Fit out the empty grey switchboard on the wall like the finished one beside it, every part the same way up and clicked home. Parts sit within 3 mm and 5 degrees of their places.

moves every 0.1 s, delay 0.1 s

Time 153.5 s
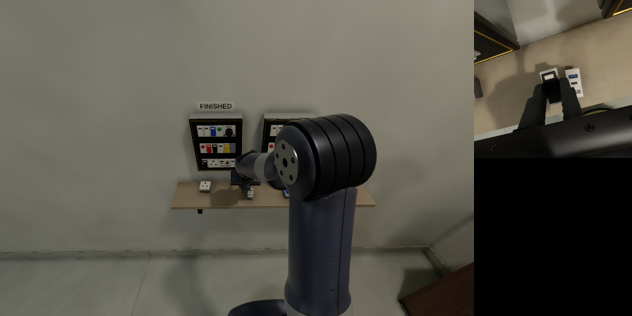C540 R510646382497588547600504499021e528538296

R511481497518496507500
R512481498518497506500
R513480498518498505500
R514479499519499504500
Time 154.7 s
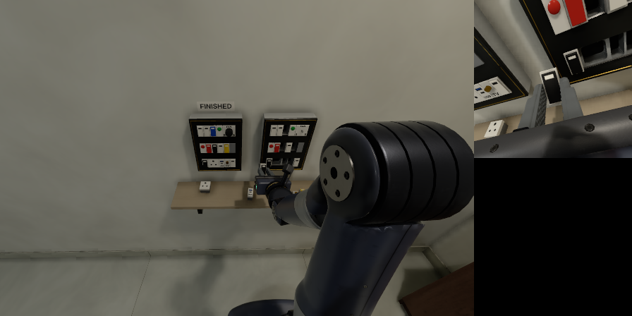C540 R528620380486522597599511511021e538532283

R518481500519504498500
R517483500519505497500
R517484501519506497500
R517485502519507497500
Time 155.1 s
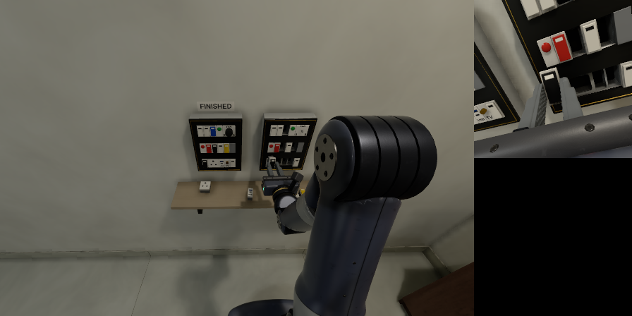C540 R536613380493495600600504507021e539535292

R518485504517505498500
R519485506515503499500
R518487509511502499500
R514490511506501500500
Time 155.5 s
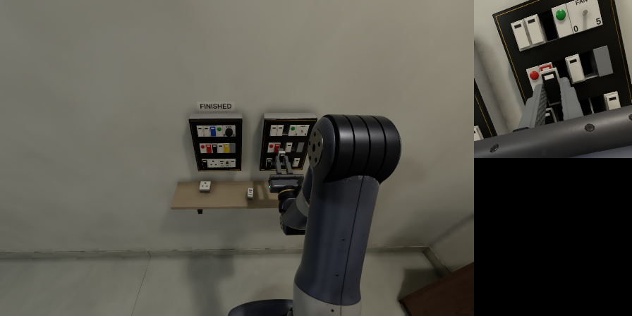C540 R544607382499472596600500501021e542541304

R508494508503500500500
hold
hold
hold
R500501500
